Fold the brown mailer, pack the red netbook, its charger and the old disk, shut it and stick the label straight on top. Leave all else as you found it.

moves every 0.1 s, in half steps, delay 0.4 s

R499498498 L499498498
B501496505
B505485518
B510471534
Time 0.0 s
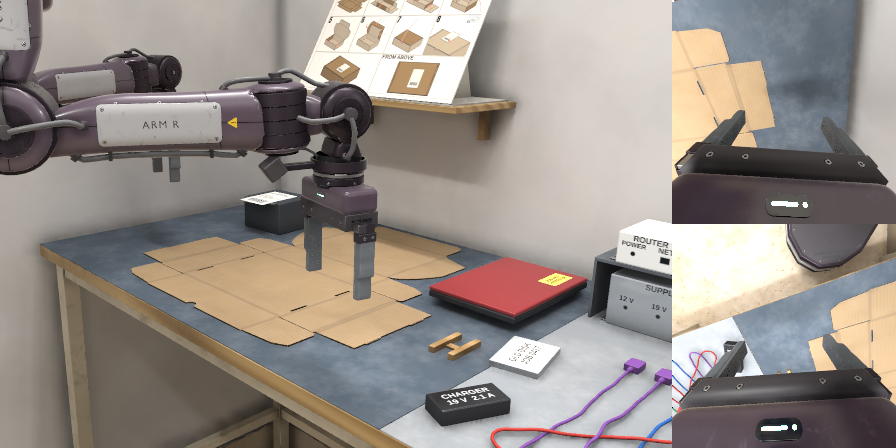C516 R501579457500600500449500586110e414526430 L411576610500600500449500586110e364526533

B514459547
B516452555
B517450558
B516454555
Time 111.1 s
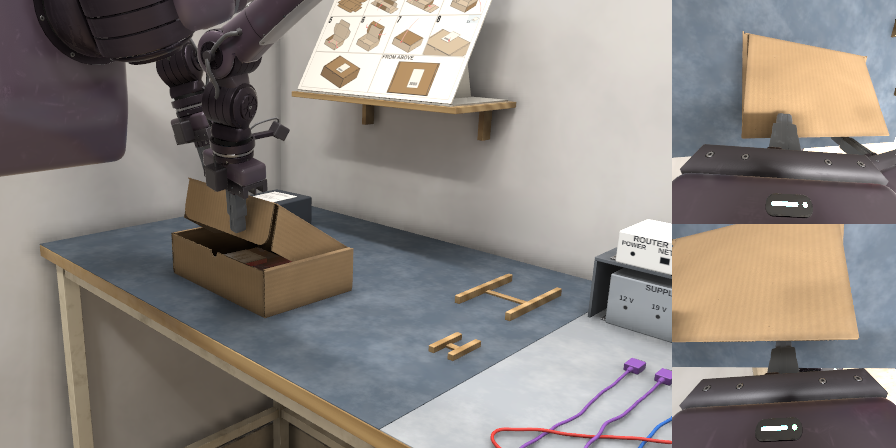C516 R461582523500597523567517428000e508472468 L447569556527596497567479429000e358486573

R475470471e495478498 L490538487
R474452474e493466494 L491536489
R478446479e497464488 L494534490
R489450485 L495534493
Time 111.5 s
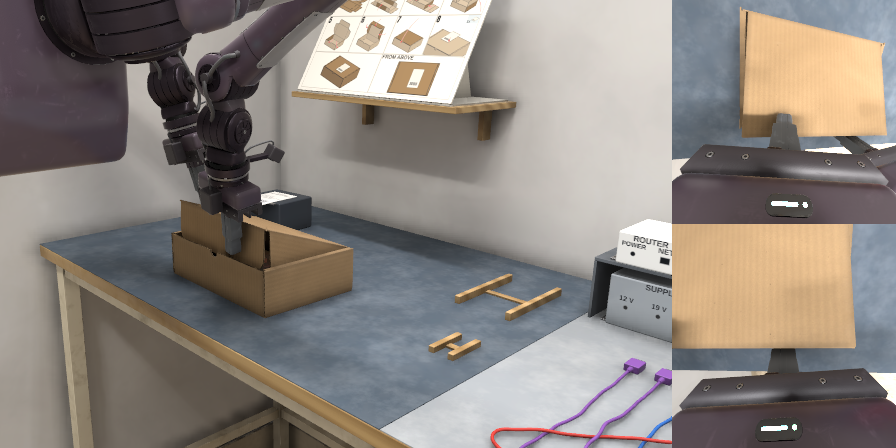C516 R458590520501597524567517428000e507477471 L443580553527596497567479429000e356492573

R497460493 L496534495
R501472497 L498528496
R502482499 L498518496
R499492498 L498510496
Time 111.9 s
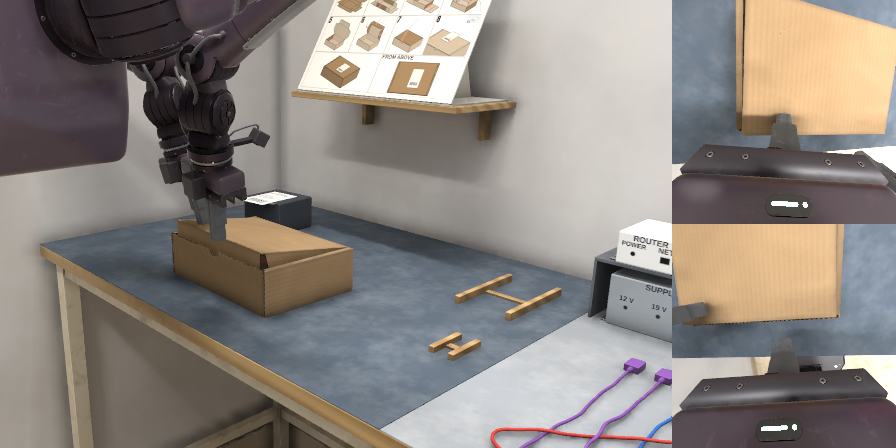C516 R453579516501597524567517428000e506470468 L442587551527596497567479429000e356495573

hold
hold
hold
R513498501498500501510 L499458498500500500500
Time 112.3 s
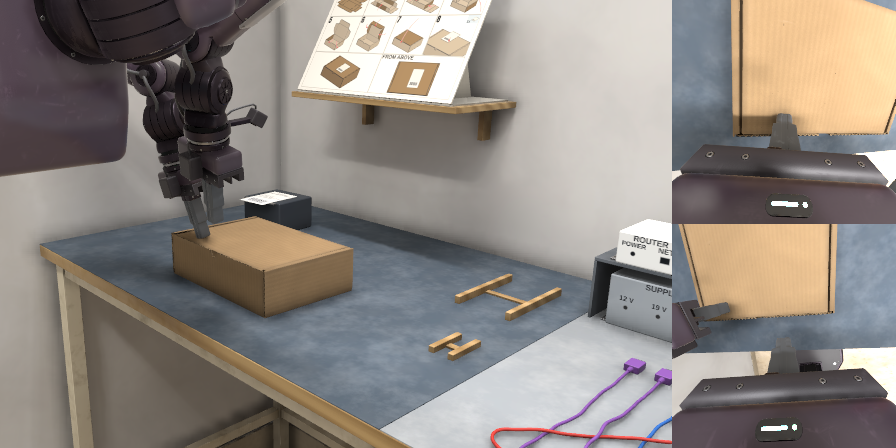C516 R453574516501597524567517428000e506467467 L441593551527596497567479429000e357497573

R526500504494500500508 L500422504499496498510
R530500505494500500500 L505430522499484487506
R528500505494500500510 L507462538497474477507
R527500508494500500500 L507484553497468471500
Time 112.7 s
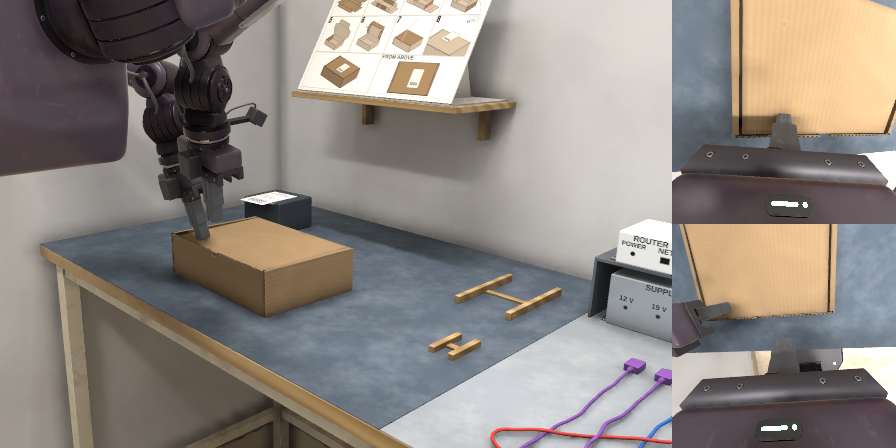C516 R454574516501597523567517428000e507467466 L441590551527596497567479428000e356496573

R530500509494500500500 L507496564496462469500
R529500507494500500506 L508500566495460467507
R530500505494500500506 L509500563496460465507
R530500505496500500500 L507498564496460465500
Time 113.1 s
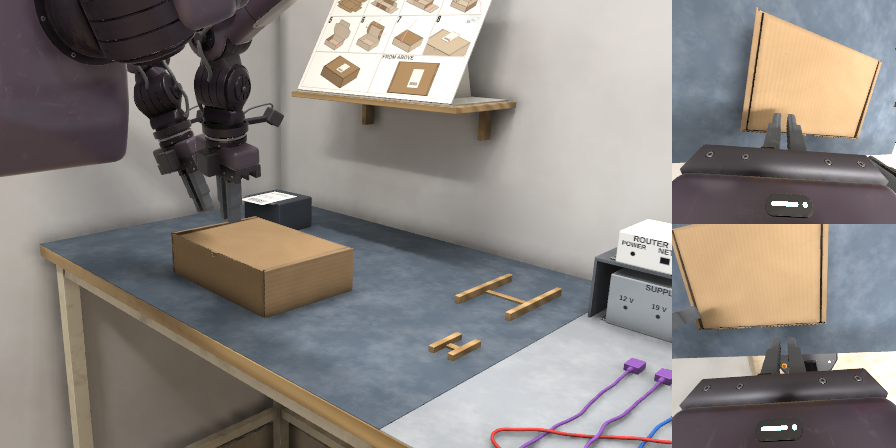C516 R461574518501598518567513427006e508468464 L442580559541591501574467441002e343495570

R530500505496500500503e496496502 L506498565497460467503
R530500505494500500500 L505498568497460467500
R529500507494500500503 L505500568496458465500
R529500507494500500500 L504498566496458465500
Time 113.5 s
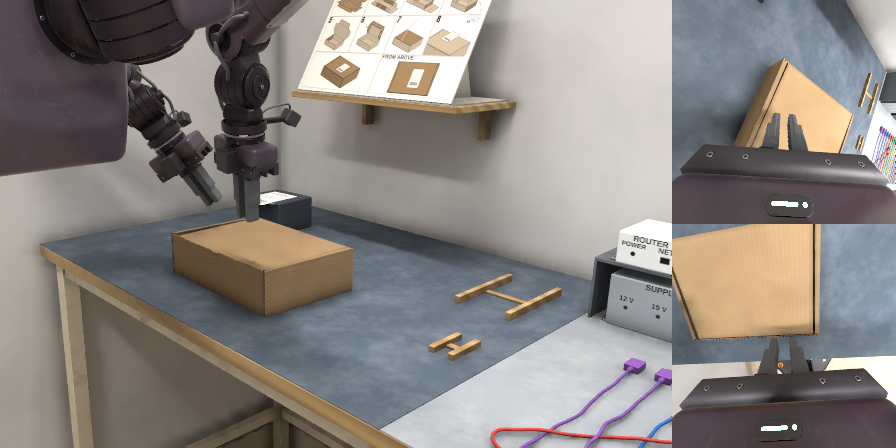C516 R467574520500599514567510427015e509468462 L444580574561578514577446467010e331499565

R528500505494500500503 L502498566497460467505
R530500505494500500500 L502498566497460467500
R530500505494500500503 L501498565496460465503e524518511
R528500505495500498500 L499498565496460465500
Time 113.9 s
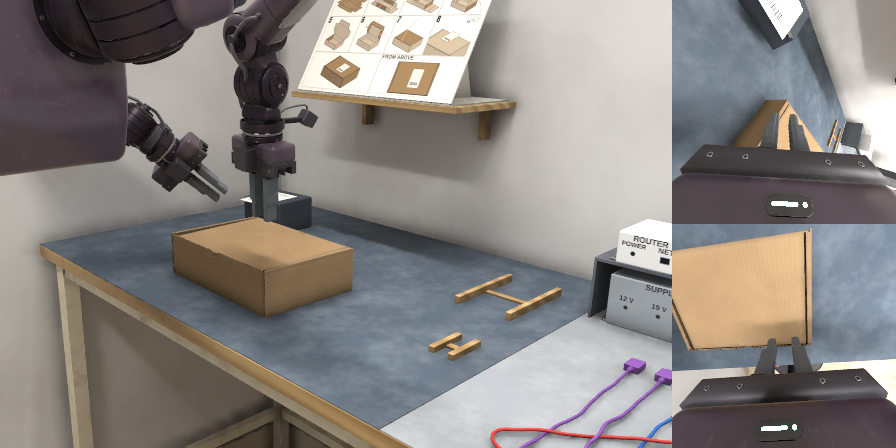C516 R473575522500600509567507426021e509467462 L445580588570564530569429489013e327501563

R528500505495500498503 L499496565497460467500
R526500504496500500500 L500498556497464471500
R521500504496500502500 L500498546498470475500
R516498502496502502500 L498498531499478483500
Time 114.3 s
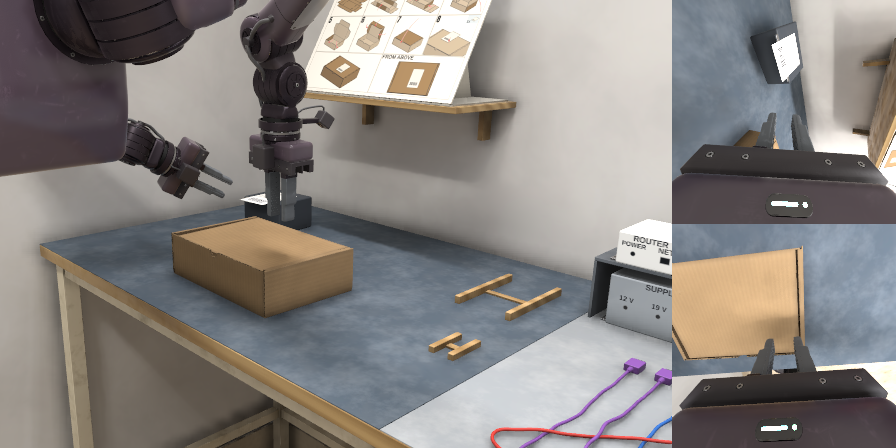C516 R480575524500600504567503426027e509468463 L444580605572544554545412512021e330506564

R510498498 L500498520500486489503
R503500497499500498500 L499496509
L499498498501498497500
hold
